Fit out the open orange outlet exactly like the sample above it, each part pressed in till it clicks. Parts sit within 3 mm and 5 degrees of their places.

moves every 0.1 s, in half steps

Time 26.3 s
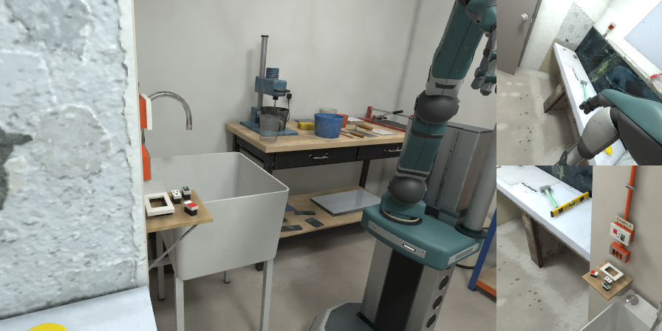C519 R590503372501600500459500409096t515488623i521606624m504606625e620521451

hold
B501500497
B505500488
B511500475
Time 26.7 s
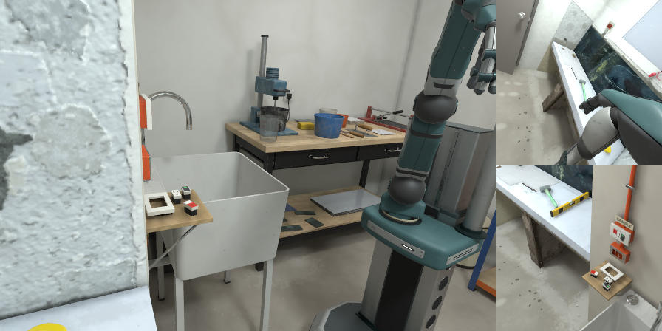C519 R586503373501600500457500410096t515488623i521606624m504606625e619521451

R496502500 B516499462
R496502500 B520499451
B524499443
R498500501 B527498436
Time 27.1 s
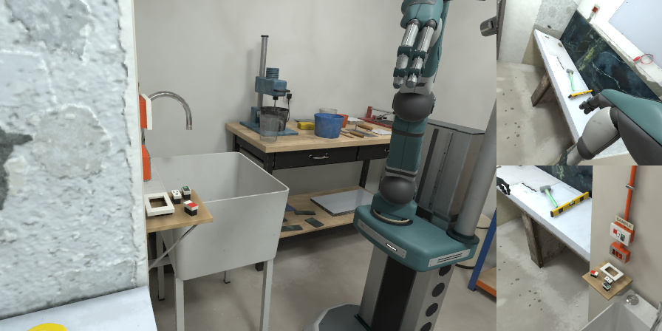C519 R564503379501600500446500416096t515488623i521606624m504606625e606520452

B529498428
R497498503 B531498425
B532498425
B532498425
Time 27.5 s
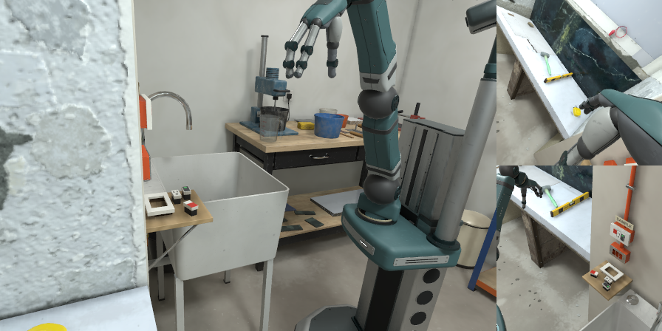C519 R527503395500600500428500430096t515488623i521606624m504606625e584521457

B531498426
B529498430
B526498437
B523498445
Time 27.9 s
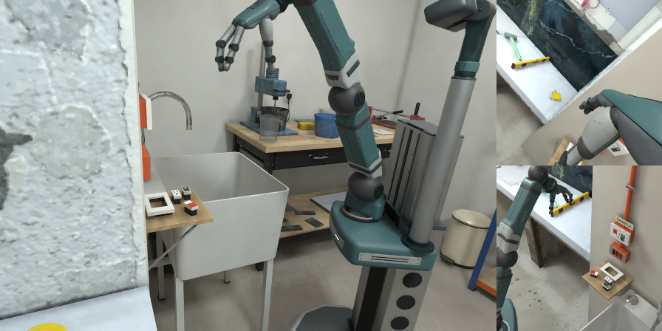C519 R494503421500600500414500449096t515488623i521606624m504606625e566521467

R500500500 B519499455
R502500499 B515499467
B510499478
B504499490
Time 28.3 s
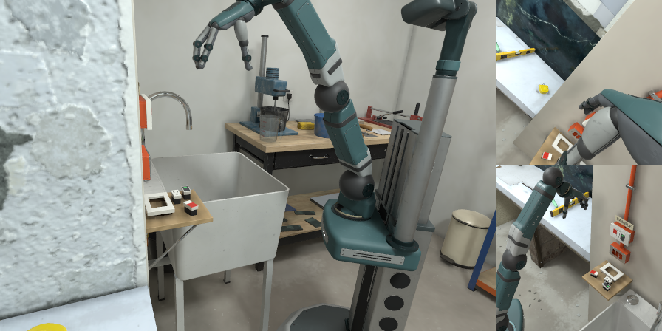C519 R482503433501600499410500457096t515488623i521606624m504606625e557520473

R504498499
hold
hold
hold
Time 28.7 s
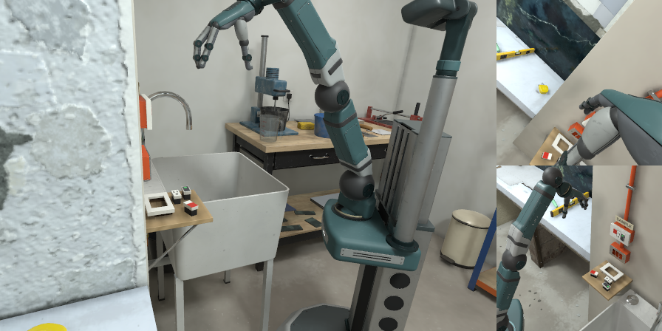C519 R483503433500600499410500457096t515488623i521606624m504606625e557520473

hold
B500500500
Ri499500500m500496500
Ri497500500m500476497
Ri496500500m501449480
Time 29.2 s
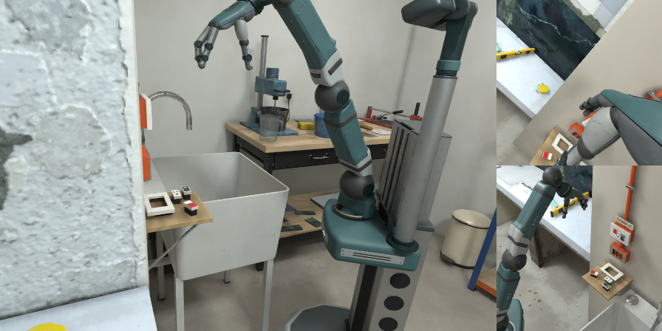C519 R483503433500600499410500457096t515488623i520606624m504600625e557520473

Ri495500500m502444456
Rm502463456
Rm501486471
hold
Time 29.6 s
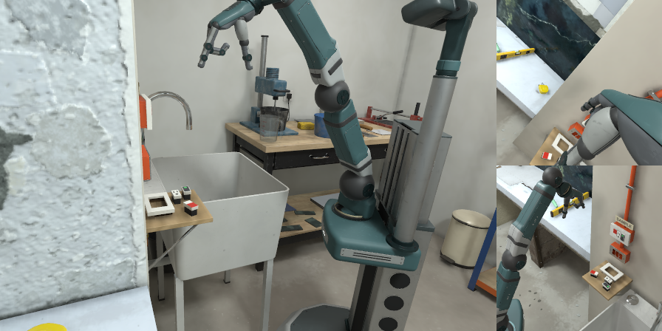C519 R483503433500600499410500457072t515488623i515605624m506545580e557520473

Rm500499494
hold
hold
hold
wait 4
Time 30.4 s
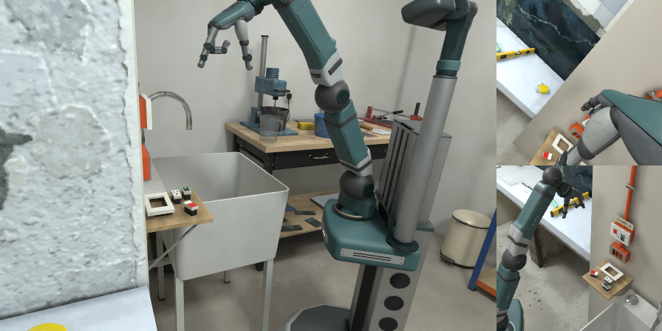C519 R483503433500600499410500457072t515488623i515605624m506544574e557520473

R497516503503498501500t500505502i500490502
R491536506505494502500t500512502i500483502
R489556511507490506500t500512501i500484501
R483574511509488507500t500512500i500489500
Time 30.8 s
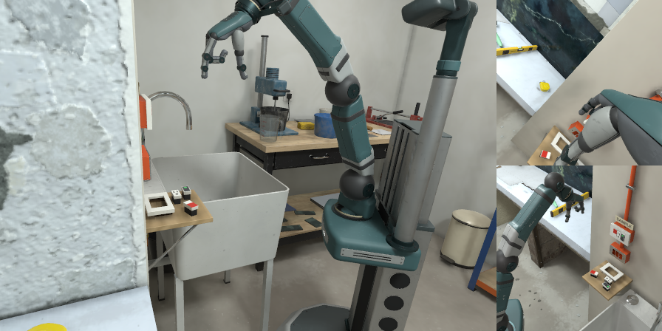C519 R481510434499600503412500453056t515496625i515590626m506544574e567515478

R482588514511486506500i500489500
R481596516514484507500i500488500
R479600517514484507500t500502498i500489500
R479600517514484507500t500509500i500495500
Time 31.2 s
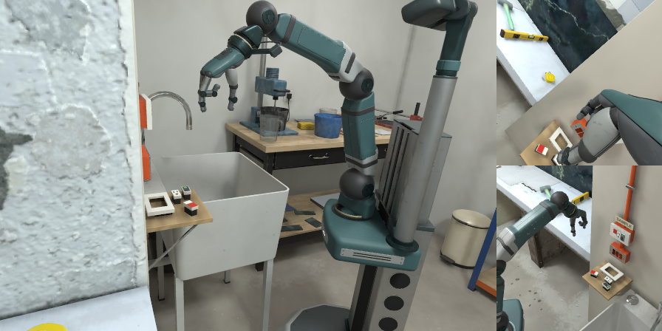C519 R477528437494599511417501445042t515504625i515579626m506544574e577512484

R476600516514484509500t500512500i500495500
R476600516514484509500t500511500
R478600515514484507500t500510500
R478600515514484507500t500503500i500493499
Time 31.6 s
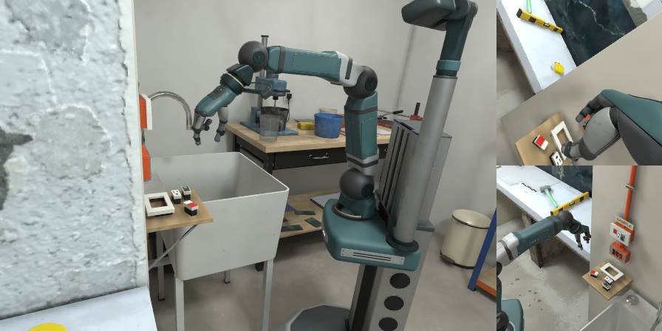C519 R472553441485597521425503434027t515517625i516573626m506544574e580511485

R479600517514484507500t501518496i502479494m500500498
R479600517514484507500t500505499i500495499m501500500
R478600515514484507500t499501500i499506501m500500501
R480598514516484507500
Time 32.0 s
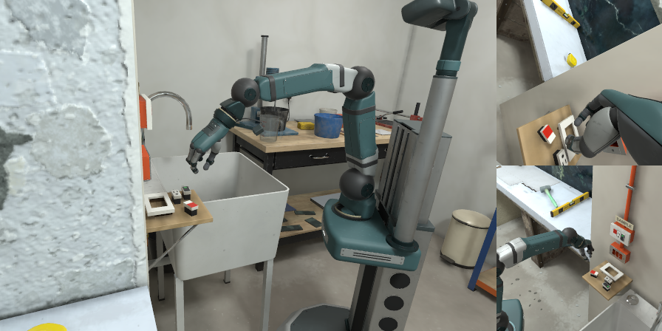C519 R467575445477593528434506426014t516525623i516564624m507543574e577512485

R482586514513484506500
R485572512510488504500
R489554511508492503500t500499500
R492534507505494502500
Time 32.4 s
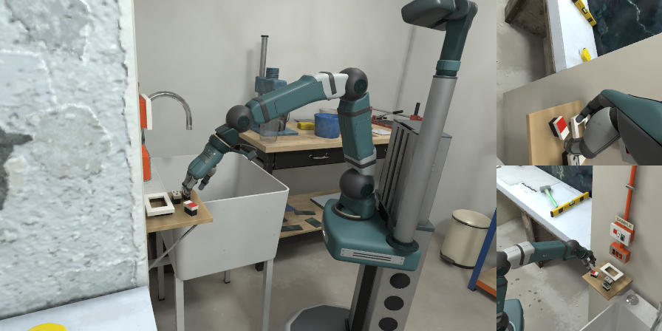C519 R463590448471590534441511420021t515522624i515572625m506544575e572513483

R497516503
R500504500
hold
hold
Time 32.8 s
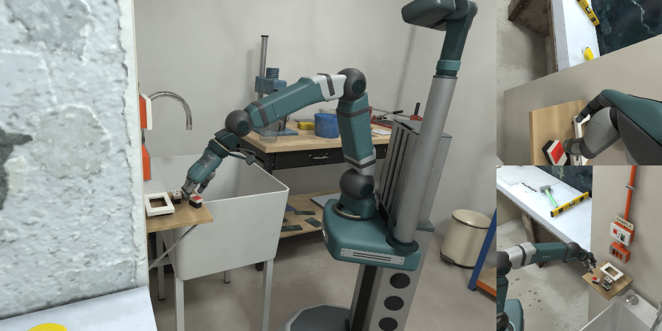C519 R463593448470589534441511420021t515521624i515572625m506544575e571513483

R500500500
hold
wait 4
R500498504494510500500t500495500i500505500
R499498509485522500500t500491500i500510500
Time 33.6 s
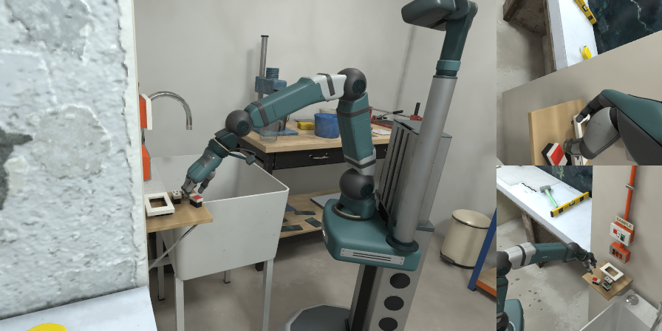C519 R463593448472590532438509422024t515519624i515574625m506544575e572513483

R500498515475532497500i500509500
R499498520468542496500
R501498523462550496500
R502498527457554495500
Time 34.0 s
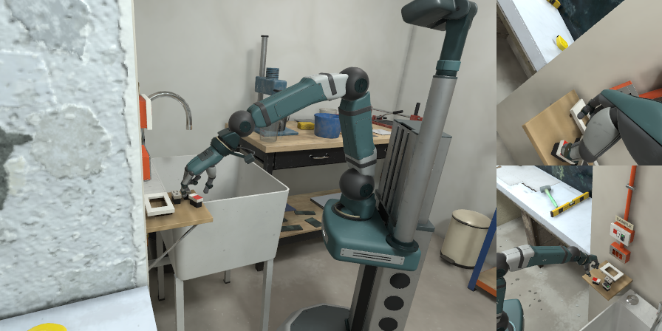C519 R463593451482596519418496443035t515513624i515581625m506544575e574512485

R501498530455556496500
R501498530454556497500
R501500530452556498500
R504500531452554498500
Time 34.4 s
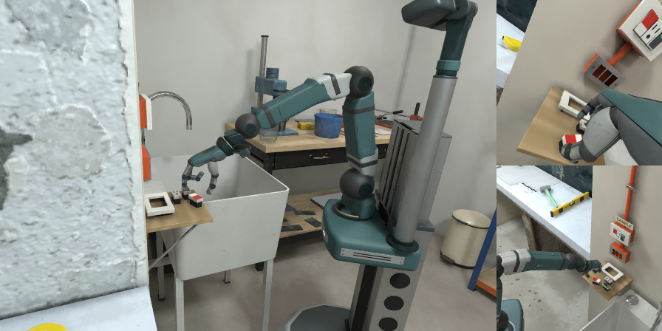C519 R464592457486598487402484491035t515513624i515581625m506544575e578511487

R504500531452554498500
R506502530452550498500
R504502526457544500500
R504502522463536500500
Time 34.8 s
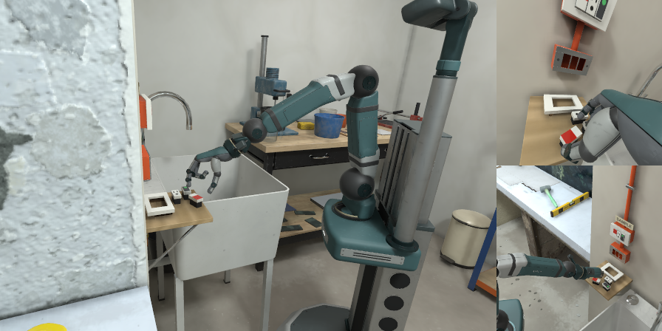C519 R465592461477589461405489530035t515513624i515581625m506544575e582511489

R503500518472528500500
R501500513481518501500
R500502506491508499500
R501502502497502499500
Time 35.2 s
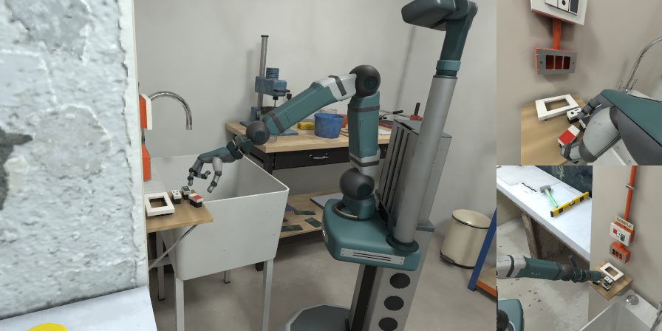C519 R465592463472584454410493542035t515513624i515581625m506544575e584510490

hold
hold
R493514499
R486530497
R488538496
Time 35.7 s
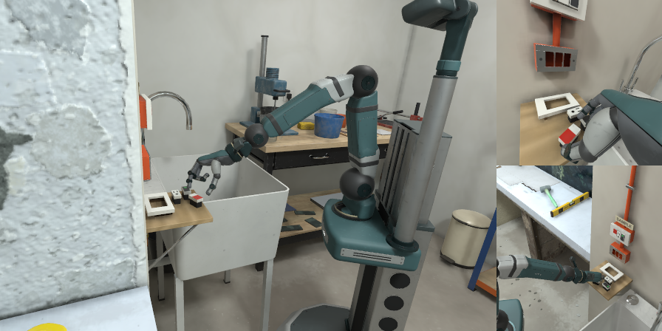C519 R463595463472584454410493542035t515513624i515581625m506544575e581511489

R495536498498500501500
R501520497494504500500
R504508499489508500500
R504500499487510501500
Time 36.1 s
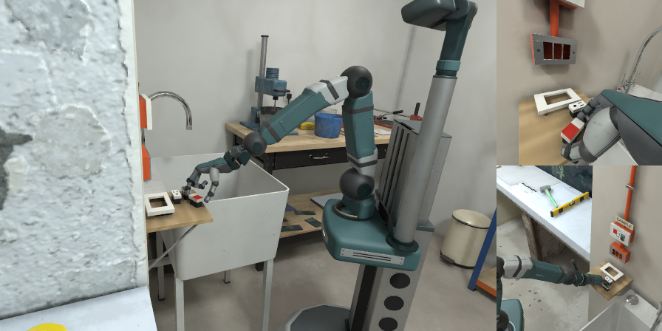C519 R463600462471582452411494544035t515513624i515581625m506544575e578511489

R502500499487510501500
R502500499488508503500
R504500499488508503500
R504500499488508503500
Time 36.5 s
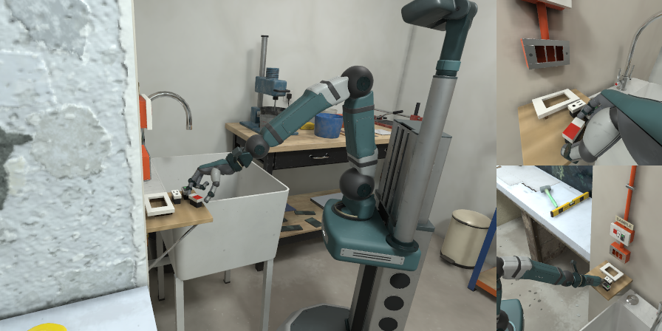C519 R464600461466577446414498551035t515513624i515581625m506544575e578511489

R499500498490508502500
R499500498494504500500
hold
hold
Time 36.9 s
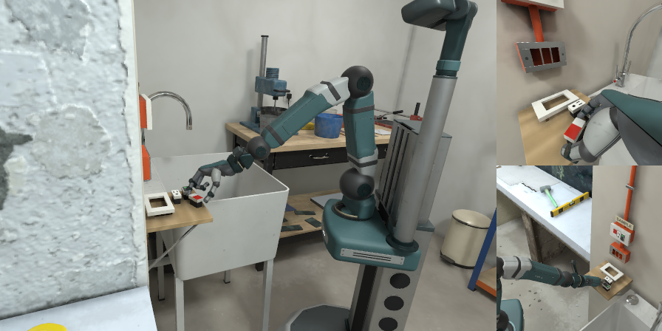C519 R463600461463573443416500554035t515513624i515581625m506544575e578511489

hold
Rt500506500i500495500
hold
Ri500495500
Rt500504500i500495500
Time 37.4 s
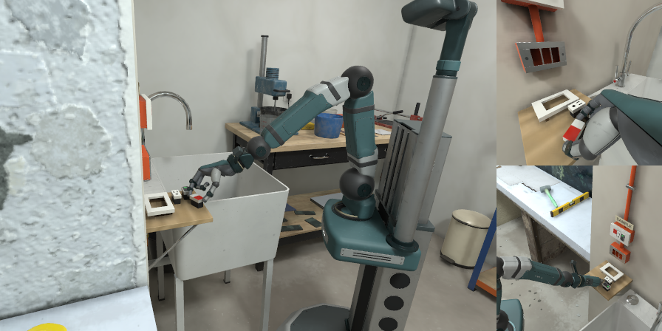C519 R463600461463573443416500554028t515518624i515577625m506544575e578511489

Rt500503500i500495500
Rt500499500i500499500
Rt500501500i500499500m500500499
Rm500500498
R500500500506496498500t500503500i500497500m500500497
R500500500514490492500
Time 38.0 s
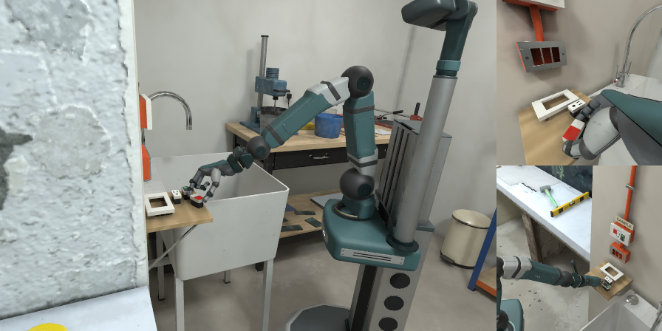C519 R463600461464574443416500554027t515518624i515576626m506544573e578511489

R497500499521486487500
R497500497525480486500
R496500495527476487500
R494500496528474489500
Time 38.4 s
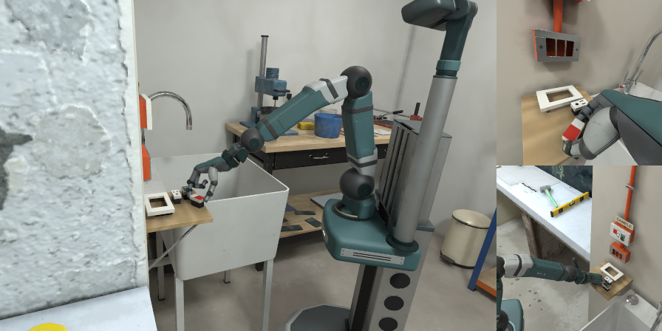C519 R463600461477585453410500543026t515518624i515575626m506544572e577512488

R494498496527474491500
R496500495525474492500
R498500494526472494500
R498500494526470494500
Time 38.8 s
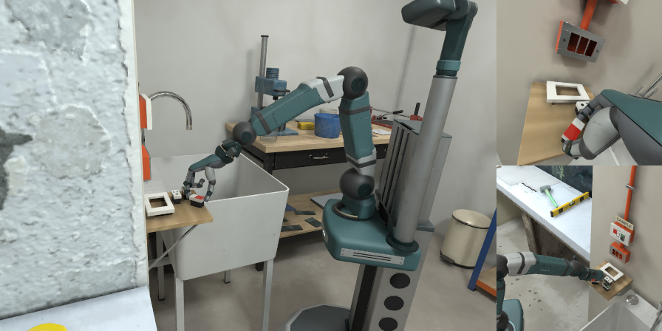C519 R463600461491594467403499524026t515518624i515575626m506544572e574512488

R498500494525470497500
R499500496523470499500
R500500496523470499500
R500500494522470500500
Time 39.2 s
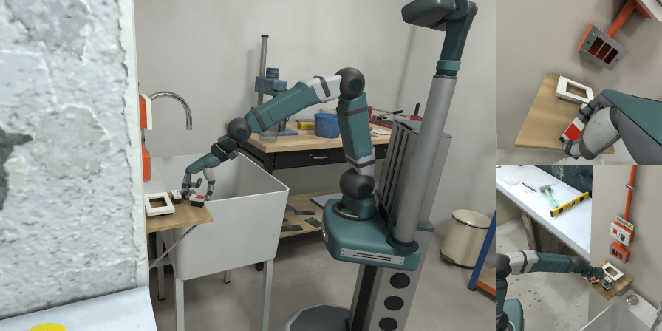C519 R463600461499599485400499501026t515518624i515575626m506544572e571513487

R500500494522470502500
R500502496523468504500
R500502496521470504500
R500502496517474506500
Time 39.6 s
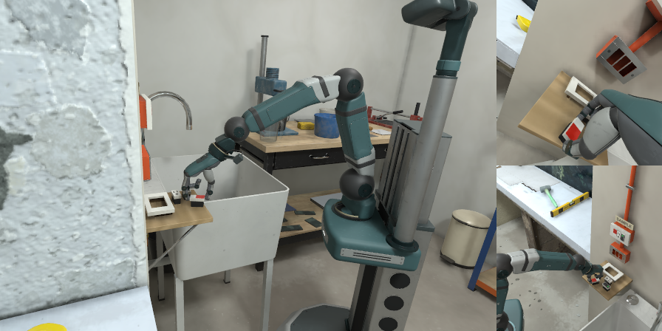C519 R463601460498600503403499475026t515518624i515575626m506544572e570513486

R501500497512482504500
R501500497
hold
R500500500500500500500
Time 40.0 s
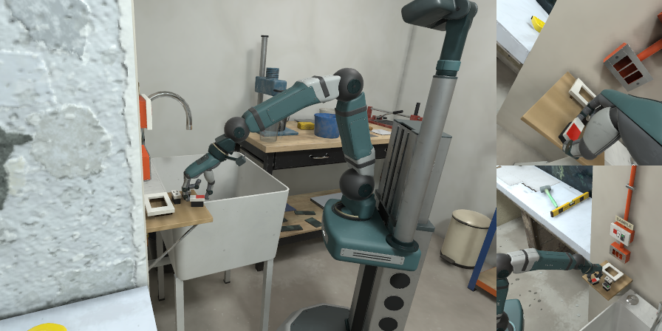C519 R463601460496600508405499467026t515518624i515575626m506544572e570513486

hold
Rt500506499i501494499m500500499
Rt500510498i501490498m500500497
R500490500t500511498i501489498
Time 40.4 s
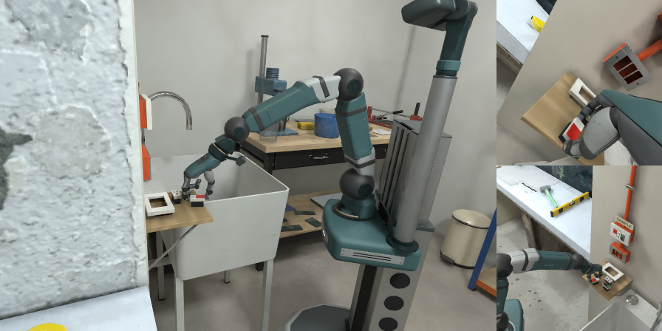C519 R463601460496600508406499467025t515519624i515574625m506544570e570513486

R500474500498502501500t501512498i501489498m500500497
R497462499491512499500m500500497
R494460500478530498500m500500497
R489466500464546497500m500500497
